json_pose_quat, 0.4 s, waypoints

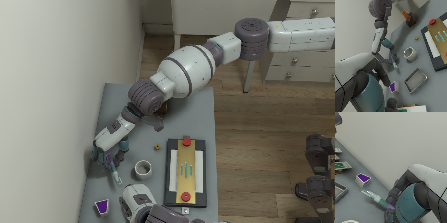R 942 373 46, 5 27 -96, 78 60 21, 9, tips 21 40 153, 30 70 154, 5 68 154. L 817 556 134, 26 13 -96, -54 84 -3, 17, tips 25 -32 134, 25 -84 135, 9 -55 93. Base. Camera 661 850 1054, 12 -57 -81, -98 -20 0
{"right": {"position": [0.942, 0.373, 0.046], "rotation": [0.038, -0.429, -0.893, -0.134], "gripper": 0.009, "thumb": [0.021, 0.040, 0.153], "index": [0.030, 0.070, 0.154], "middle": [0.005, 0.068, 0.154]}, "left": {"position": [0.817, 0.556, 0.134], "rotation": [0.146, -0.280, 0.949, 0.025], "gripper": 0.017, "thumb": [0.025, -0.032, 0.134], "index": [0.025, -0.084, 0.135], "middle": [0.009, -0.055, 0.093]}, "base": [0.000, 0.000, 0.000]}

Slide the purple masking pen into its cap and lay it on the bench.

{"right": {"position": [0.942, 0.374, 0.041], "rotation": [0.018, -0.430, -0.895, -0.118], "gripper": 0.000, "thumb": [0.023, 0.066, 0.144], "index": [0.029, 0.055, 0.147], "middle": [0.006, 0.060, 0.150]}, "left": {"rotation": [0.146, -0.280, 0.948, 0.025], "thumb": [0.025, -0.032, 0.133]}}
